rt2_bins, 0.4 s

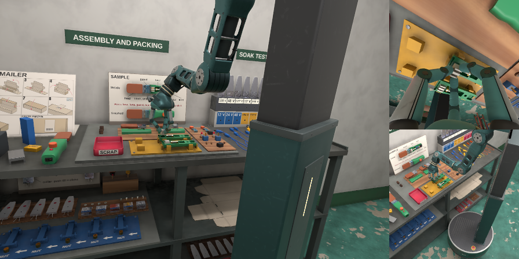R 455 -63 78, -1 -2 -100, -46 -89 2, 19, tips 0 -11 151, 18 11 152, -18 10 152. Base. Camera -313 537 357, 67 -70 -27, -70 -71 8

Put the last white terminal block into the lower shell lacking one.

0 129 129 121 121 138 130 248 128 128 128 128 128 128 128 128 128 128 128 128
